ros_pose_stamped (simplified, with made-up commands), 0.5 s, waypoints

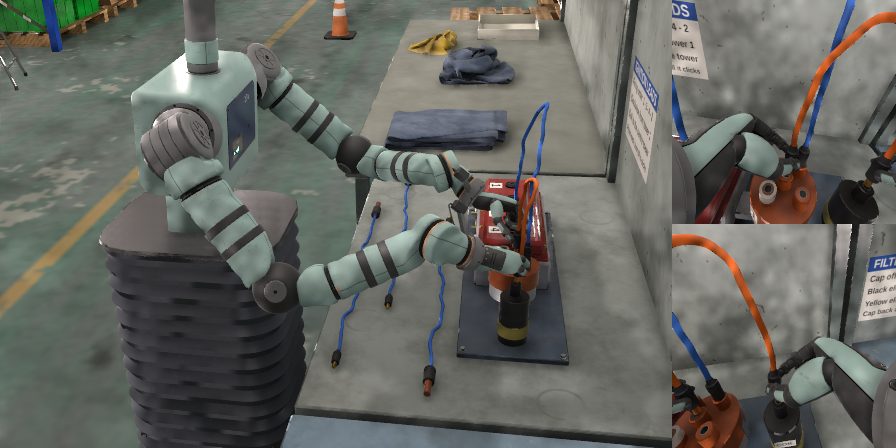R 646 -145 978, 33 72 -61, 91 -42 0, 4, tips 16 27 104, 15 49 106, 6 38 52. L 643 -21 977, 33 -72 -61, -91 -42 0, 3, tips 14 -29 105, 14 -51 105, 6 -38 53. Base. Camera 575 -1479 1729, -18 88 -45, 98 18 -4
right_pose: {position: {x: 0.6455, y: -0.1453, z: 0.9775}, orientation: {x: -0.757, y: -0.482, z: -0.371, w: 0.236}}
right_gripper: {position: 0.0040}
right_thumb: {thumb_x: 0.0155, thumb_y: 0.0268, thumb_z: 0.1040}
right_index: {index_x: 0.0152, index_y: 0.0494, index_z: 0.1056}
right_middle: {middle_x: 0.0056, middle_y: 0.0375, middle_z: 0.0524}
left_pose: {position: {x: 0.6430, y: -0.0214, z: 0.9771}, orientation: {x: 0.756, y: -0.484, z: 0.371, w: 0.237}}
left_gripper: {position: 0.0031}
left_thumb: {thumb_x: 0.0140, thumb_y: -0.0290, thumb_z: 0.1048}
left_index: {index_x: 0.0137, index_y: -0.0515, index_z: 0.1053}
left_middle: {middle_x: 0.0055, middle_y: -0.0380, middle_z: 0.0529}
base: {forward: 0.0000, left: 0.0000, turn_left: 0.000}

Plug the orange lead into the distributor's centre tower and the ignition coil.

right_pose: {position: {x: 0.6424, y: -0.1446, z: 0.9703}, orientation: {x: -0.750, y: -0.493, z: -0.386, w: 0.215}}
right_gripper: {position: 0.0000}
right_thumb: {thumb_x: 0.0145, thumb_y: 0.0398, thumb_z: 0.1000}
right_index: {index_x: 0.0161, index_y: 0.0347, index_z: 0.0995}
right_middle: {middle_x: 0.0056, middle_y: 0.0375, middle_z: 0.0523}
left_pose: {position: {x: 0.6411, y: -0.0203, z: 0.9694}, orientation: {x: 0.750, y: -0.483, z: 0.385, w: 0.236}}
left_gripper: {position: 0.0000}
left_thumb: {thumb_x: 0.0157, thumb_y: -0.0451, thumb_z: 0.0994}
left_index: {index_x: 0.0159, index_y: -0.0365, index_z: 0.0996}
left_middle: {middle_x: 0.0055, middle_y: -0.0375, middle_z: 0.0535}
base: {forward: 0.0001, left: 0.0001, turn_left: 0.000}
